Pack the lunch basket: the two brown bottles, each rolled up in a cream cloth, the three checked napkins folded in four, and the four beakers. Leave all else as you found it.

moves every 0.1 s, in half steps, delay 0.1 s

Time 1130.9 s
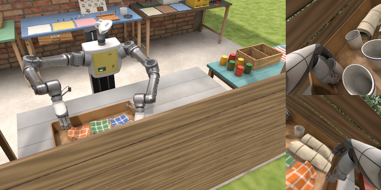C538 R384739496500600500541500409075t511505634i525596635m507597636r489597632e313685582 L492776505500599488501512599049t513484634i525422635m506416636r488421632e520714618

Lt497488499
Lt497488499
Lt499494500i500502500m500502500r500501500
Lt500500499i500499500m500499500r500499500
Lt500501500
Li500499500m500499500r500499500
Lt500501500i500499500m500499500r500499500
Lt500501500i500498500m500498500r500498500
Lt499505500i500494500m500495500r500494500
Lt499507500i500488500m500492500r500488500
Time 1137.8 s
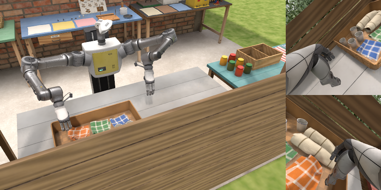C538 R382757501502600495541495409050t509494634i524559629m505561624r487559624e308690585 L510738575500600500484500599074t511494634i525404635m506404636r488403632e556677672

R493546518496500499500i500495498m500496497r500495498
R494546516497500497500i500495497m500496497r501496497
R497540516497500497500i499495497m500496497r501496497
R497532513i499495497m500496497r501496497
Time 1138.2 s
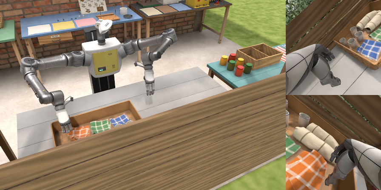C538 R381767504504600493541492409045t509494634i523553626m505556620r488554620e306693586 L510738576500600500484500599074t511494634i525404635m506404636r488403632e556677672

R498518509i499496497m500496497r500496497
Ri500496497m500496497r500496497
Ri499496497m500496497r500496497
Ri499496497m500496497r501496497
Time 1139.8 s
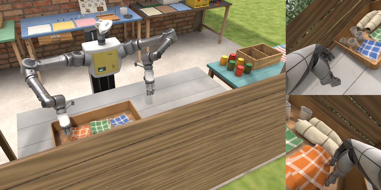C538 R380775505503600492541492409028t509493634i523534610m505539603r488535603e307694584 L510738576500600500484500599074t511494634i525404635m506404636r488403632e556677672

R502508501t500497499m500498496r501497496
R500508503t499496499i499500498m500498496r501497496
R500508503m500498496r501498496
R500510503i499500498m500498496r501498496
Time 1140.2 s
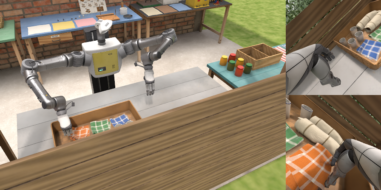C538 R380778505503600492541492409030t509489633i522534607m505536598r490532598e307695584 L510738576500600500484500599074t511494634i525404635m506404636r488403632e556677672

R500510503t500501500i499499498m500498496r501498496
R500510503m500498496r500498496
R500510503i499500498m500498496r500498496
R499510502t500499500m500498496r500498496
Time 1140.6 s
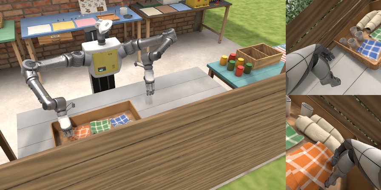C538 R380780505503600492541492409027t509490633i521533605m505534593r490529593e307696583 L510738576500600500484500599074t511494634i525404635m506404636r488403632e556677672

R500510503t500498500m500499497r500499497
R502508501i500500498m500500497r500499497
R502508501t500502500r500500498
R500510503t501504501i500499498m500500498r500500498
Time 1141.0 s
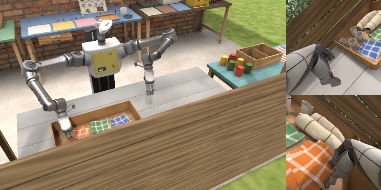C538 R380782505503600492541492409028t509489633i520533603m505533589r490528589e308697582 L510738576500600500484500599074t511494634i525404635m506404636r488403632e556677672

R500510503t500501500i500499498m500500498
R500510503r500500498
R500510503t500498500m500501499
Rt500498500i500500499m500501499r500501499
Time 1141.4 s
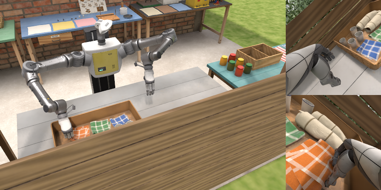C538 R380784505503600492541492409026t509490633i520532601m505533587r490528587e308697582 L510737576500600499484501599074t511494634i525404635m506404636r488403632e556677672

R500498503m500501499r500501499
Rt500502500m500501498r500501499
Rt500501500i500500498r500500498
Ri500500499m500501498r500500498
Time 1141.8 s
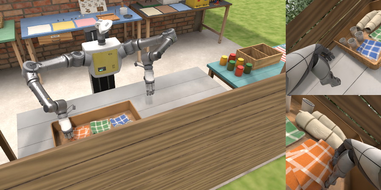C538 R380785505503600493541492409028t509489633i520532600m505535585r490529585e308697582 L510738575500600500484500599074t511494634i525404635m506404636r488403632e556677672

Rt500499500i500500499
Ri500500499m500501499r500501499
R500498503m500501499r500501499
R499500504t500501500m500501498r500501499
R498500506498500499500i500500499r500500498
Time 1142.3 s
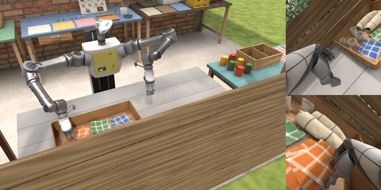C538 R380784505503600492541492409029t509489633i520532598m505536583r490530583e308697582 L510738576500600500484500599074t511494634i525404635m506404636r488403632e556677672

R499500507m500500498r500500498
R498500509t500499500i500500499m500501498
R498500509i500500499r500501499
R498502509m500501499r500501499
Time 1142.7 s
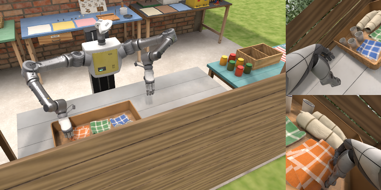C538 R380784506504600492541491409029t509489633i520532597m505537580r490530581e307697583 L510738576500600499484501599074t511494634i525404635m506404636r488403632e556677672

R498502509497500500500t500502501i500500499m500501499r500501499
R498502509m500501499r500501498
R498502509i500500499m500501499
R498502509t500502500r500501498
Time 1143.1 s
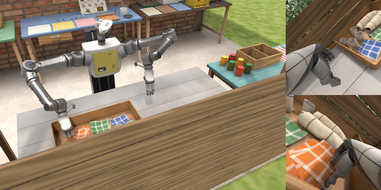C538 R379784507503600492541491409028t509491633i520532596m505538579r490532579e307697583 L510737576500600499484501599074t511494634i525404635m506404636r488403632e556677672

R498502509t500499500i500500499m500500499
R498500509r500501498
R498500509i500501499
R498500509t500501500
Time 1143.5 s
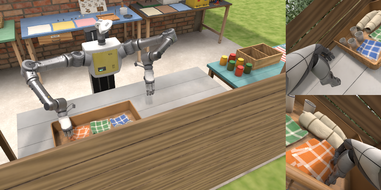C538 R379784509503600492541491409029t509491633i520532594m505538578r490533577e306697584 L510738576500600500484500599074t511494634i525404635m506404636r488403632e556677672

Rt500501500i500500499r500501498
R499502504t500499499i500500498
Rt500497499
Rr500501499
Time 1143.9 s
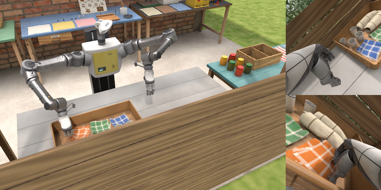C538 R379784509503600492541491409030t509489633i520533592m505538578r490534574e306697584 L510738576500600500484500599074t511494634i525404635m506404636r488403632e556677672

R500500503t500499500i500500498r500501499
Rt500499500r500501499
R499494502498500499500t500499500r500501499
R499476502i500500499r500501499
R500454500
R503432500i500501499
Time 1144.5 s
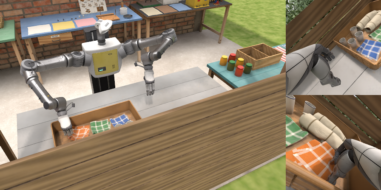C538 R379780509504600491541490409031t509489633i520533590m505538578r490536573e304695586 L510738575500600500484500599074t511494634i525404635m506404636r488403632e556677672

R502420494501500498500t500501500i500501499
R504416483503500500500i500501499
R503420469504500501500i500500498
R504428459506500502500t500499500i500500498
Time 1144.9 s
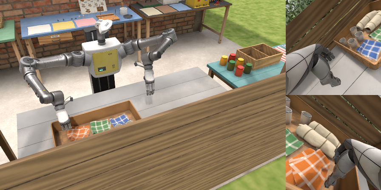C538 R379764506504600493541492409030t509490633i520534588m505538578r490536573e304692588 L510737576500600499484501599074t511494634i525404635m506404636r488403632e556677672

R503436456506500502500
R503452463i500500499
R501470474502500501500t500502500i500501498
R501486490
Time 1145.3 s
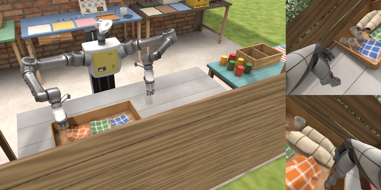C538 R379754498503600496541496409031t509489633i521534586m505538578r490536573e308691584 L510738575500600500484500599074t511494634i525404635m506404636r488403632e556677672

Rt500501500
Ri500500498
Rt500499500
R502498501t500501500i500501502
Rt503522505i501509522m500502514r500500504
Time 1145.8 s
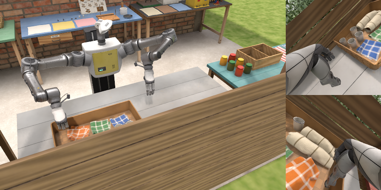C538 R379754497502600496541496409030t509490633i521535584m505538578r490536573e308691584 L510737576500600500484500599074t511494634i525404635m506404636r488403632e556677672

Rt509559502i505554546m500527549r499506529
Rt516589486i508598530m500589554r495553557
Rt518588466i507604495m499620516r492603538
Ri502561480m499594482r493604504
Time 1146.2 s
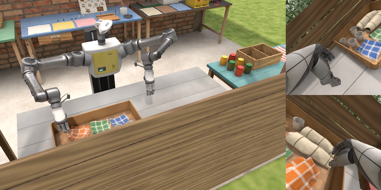C538 R379754497502600496541496409033t524576624i528629625m505622637r485588632e308691584 L510738576500600500484500599074t511494634i525404635m506404636r488403632e556677672

Rt506525481r497562480
Rt501504496i498500500m500509491
Rt499496501i495484513m500486511r500498501
Rt497483499i490452526m499437523r501463517
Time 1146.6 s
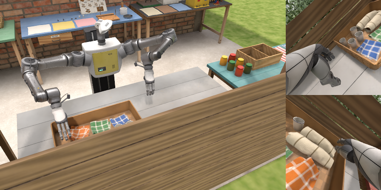C538 R379754497502600496541496409036t529599606i526644616m505659616r482648613e308691584 L510738576500600500484500599074t511494634i525404635m506404636r488403632e556677672

Rt495464490i492419522m501397494r505413503
Rt494455482i496427510m502409456r507407464
Ri500451498m502452450r506440447
Rt499486487i501477496m501488473r503481462
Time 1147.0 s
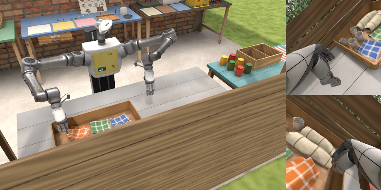C538 R379754497502600496541496409000t523554592i518562637m506549591r489546589e308691584 L510738576500600500484500599074t511494634i525404635m506404636r488403632e556677672

Rt500494495m501498492r501497487
Rt500498496i500497499m500500495r500499493
R503502505500502500500t500498499i500497499m500500496r500501494
R509512508497504500500t500499499
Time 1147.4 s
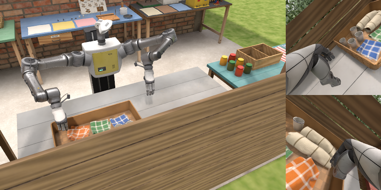C538 R379754497502600496541496409000t523549587i518553635m507547581r489543573e308691584 L510738576500600500484500599074t511494634i525404635m506404636r488403632e556677672

R518524513493508499500e511494493
R527538518491512498500e513496490
R531544519490514497500e517500486
R533550520490514497500e520502483
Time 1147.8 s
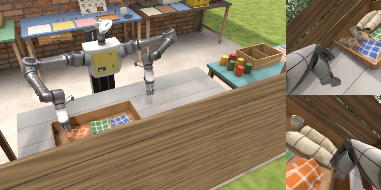C538 R384762500503600491533490406000t523548586i519552635m507547580r490544571e310690583 L510737576500600500484500599074t511494634i525404635m506404636r488403632e556677672

R533550523488514498500
R533550523488514498500
R530544520488514498500
R524534515491512498500
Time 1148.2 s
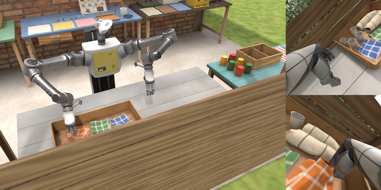C538 R391772503504598483524482405000t523548586i519552635m507547580r490544571e314692579 L510738576500600500484500599074t511494634i525404635m506404636r488403632e556677672

R517520511494506498500
R508508506
hold
hold
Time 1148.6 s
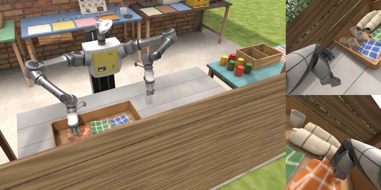C538 R393775504504598480521479404000t523548586i519552635m507547580r490544571e315694578 L510737576500600500484500599074t511494634i525404635m506404636r488403632e556677672

R500510503
R500522503500502500500
R499528502
R500528500
R499528502
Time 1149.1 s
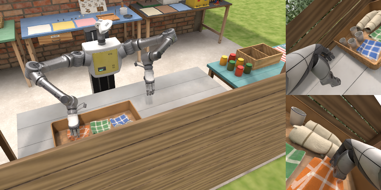C538 R393780504504598480520480404000t523548586i519552635m507547580r490544571e317696576 L510738576500600500484500599074t511494634i525404635m506404636r488403632e556677672

R500526503
R500516503
hold
hold
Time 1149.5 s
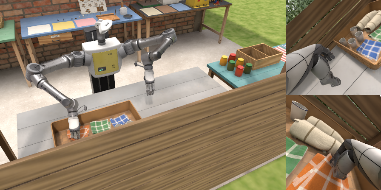C538 R393785504504598480520480404000t523548586i519552635m507547580r490544571e317698575 L510738575500600500484500599074t511494634i525404635m506404636r488403632e556677672

hold
R503498505
R506498508
R511498512
R512498513
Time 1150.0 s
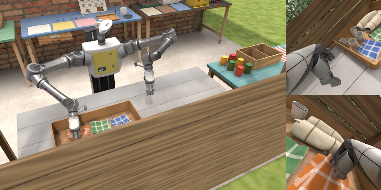C538 R393785505504598480520480404000t523548586i519552635m507547580r490544571e318698575 L510738576500600500484500599074t511494634i525404635m506404636r488403632e556677672

R514498514497500500500
R514498514
R513498516
R514496514
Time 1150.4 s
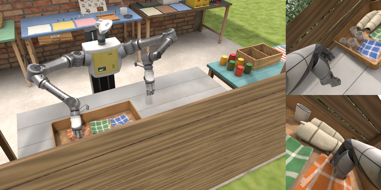C538 R396785507504598479520479404000t523548586i519552635m507547580r490544571e319698574 L510738576500600500484500599074t511494634i525404635m506404636r488403632e556677672

R514496514
R514498514
R511498512
R506498508
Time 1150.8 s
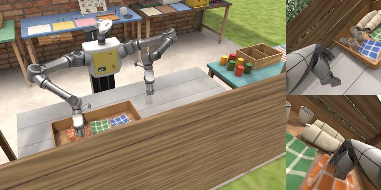C538 R399784510504598479520478405000t523548586i519552635m507547580r490544571e320699574 L510738576500600500484500599074t511494634i525404635m506404636r488403632e556677672

R503498505
hold
hold
hold
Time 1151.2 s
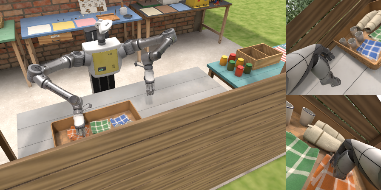C538 R400784511504598479520479404000t523548586i519552635m507547580r490544571e320699573 L510738576500600500484500599074t511494634i525404635m506404636r488403632e556677672

R500500503500498500500
hold
R499500502
R499500502502500501500
R499502502
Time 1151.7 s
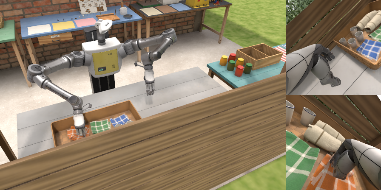C538 R400785511504598479521479405000t523548586i519552635m507547580r490544571e320699573 L510738576500600500484500599074t511494634i525404635m506404636r488403632e556677672

hold
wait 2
R500498503
R503498503
R506498505
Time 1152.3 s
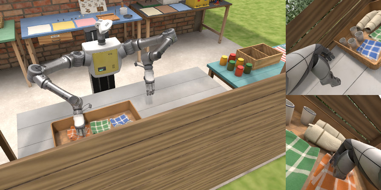C538 R400785511504598480521479404000t523548586i519552635m507547580r490544571e320699573 L510738576500600500484500599074t511494634i525404635m506404636r488403632e556677672

R508498506
R508498506
R508498506500500497500
R509500508
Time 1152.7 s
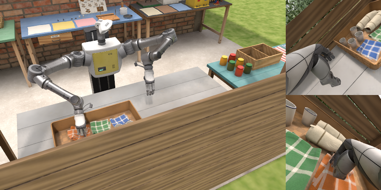C538 R401785511504598480521479404000t523548586i519552635m507547580r490544571e321699573 L510738576500600500484500599074t511494634i525404635m506404636r488403632e556677672

R509500508
R509498508
R508498506
R508500506
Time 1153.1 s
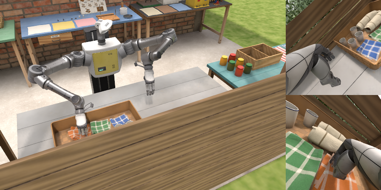C538 R403785513505598480521479404000t523548586i519552635m507547580r490544571e322699572 L510738576500600500484500599074t511494634i525404635m506404636r488403632e556677672

R509500508
R506500508
R505500507
R505500504
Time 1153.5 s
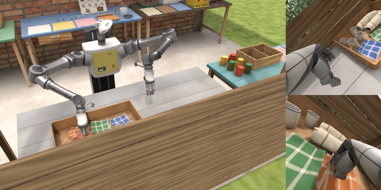C538 R404785514505598480521479404000t523548586i518552635m507547580r490544571e323700572 L510738576500600499484501599074t511494634i525404635m506404636r488403632e556677672

hold
hold
R499498502i500499499
hold
R499488502
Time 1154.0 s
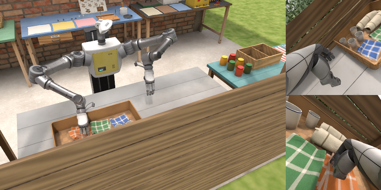C538 R405785514505598480521479404000t523548586i519551634m507547580r490544571e323700572 L510738576500600500484500599074t511494634i525404635m506404636r488403632e556677672

R499466502i501497499
R499436502
R497412500i500498500
R484406491502500501500
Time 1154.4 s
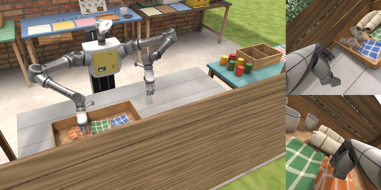C538 R405777514505598480521479405000t523548586i520549633m507547580r490544571e320695574 L510738575500600500484500599074t511494634i525404635m506404636r488403632e556677672

R464412480506496502500i499501501
R445426466509494502500i500502501
R430438459510492503500
R421452454510492503500
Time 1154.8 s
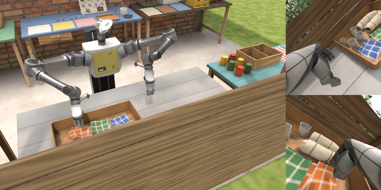C538 R397760509504599484524483404000t523548587i519551634m507547580r490544571e313689581 L511738576500600499484501599074t511494634i525404635m506404636r488403632e556677672

R418462452512492502500
R425472455512492502500
R442482467509492502500
R464490480
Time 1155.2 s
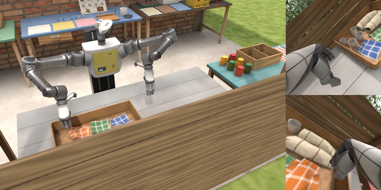C538 R381753499503600492530492405000t523548587i519551634m507547580r490544571e307690585 L510737576500600499484501599074t511494634i525404635m506404636r488403632e556677672

hold
hold
R502498504
hold
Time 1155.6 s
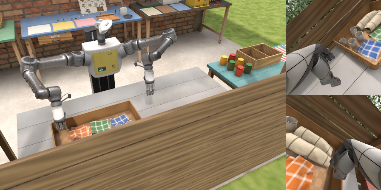C538 R378753498502600493531493405000t523548587i519551634m507547580r490544571e307690585 L510738576500600500484500599074t511494634i525404635m506404636r488403632e556677672

R498490509 L501498508t499503500i500496500m500497500r500497500
R496474520502500501500 L502496520500498500500t499507500i500493500m500493500r500493500
R493454536502502501500e490480518 L506492534500496500500t498510500i500490500m500491500r500490500
R489438551504504501500e481476529 L508490546500494500500t498510500i500489500m500490500r500489499
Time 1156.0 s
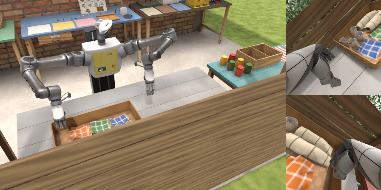C538 R377750500502600494531493405000t523548587i519551634m507547580r490544571e305688588 L510737578500600500483500599084t510499634i525399635m506399636r488398632e557676675

R486436564504504501500e476478535 L509490555500494500500t499509499i500491500m500490500r500491499
R483444572506504502500 L508490556500494500500i500495499
R483458580 L507490553m500497499
R482468584504502501500 L509492552502494501500
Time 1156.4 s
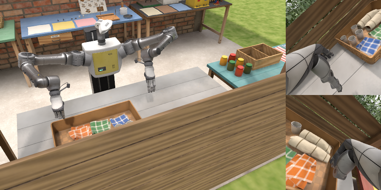C538 R374738513501600496528496404000t523548587i519551634m507547580r490544571e298685597 L512735588500600499479501598104t509509633i525390636m506388636r488388631e559675685

R482476587504502501500 L507492553502494501500
R482480590506504502500 L507490553500494500500
R484484591 L507490553501494498500
R485488592504502501500 L507490553503494500500
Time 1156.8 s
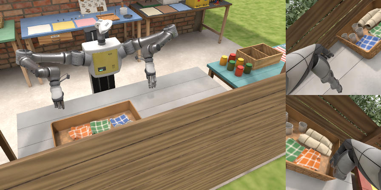C538 R370734530500600498526498403000t523548587i519551634m507547580r490544571e290685608 L514734599500600499475501597104t509510633i524391636m506387635r488387631e561675694

R486492582504502501500 L505492546502496501500
R488496563 L506494536500496500500
R493498539 L505496522
R499500517
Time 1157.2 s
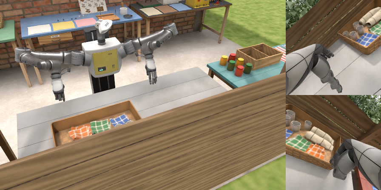C538 R367732545500600499525499403000t523548587i519551634m507547580r490544571e286686615 L515733607500600499472501596104t509510633i524391636m506387635r488387631e561676701

hold
hold
hold
Rt500500502i499504501
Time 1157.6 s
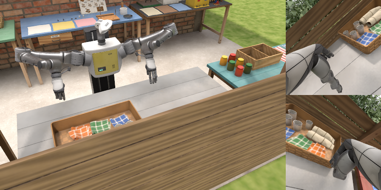C538 R367733546500600500525500403000t523548587i519551634m507547580r490544571e286686615 L515733607500600500472500596104t509510633i524391636m506387635r488387631e561676701

Rt498499516i499518504m500501512r500499505
Rt493483540i501537505m499512535r499500526
Rt488454544i503545502m499543550r497529554
Rt489449528i505537498m500557540r497559553
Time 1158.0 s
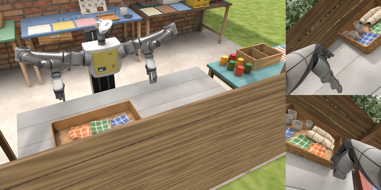C538 R367733546500600500525500403009t518540617i519579639m505552607r489541590e286686615 L515733607500600500472500596104t509510633i524391636m506387635r488387631e561676701

Rt493461507i505525495m501545517r499567529
Rt497482498i504513497m501524502r502536506
Rt499493498m501513499r502517498
hold
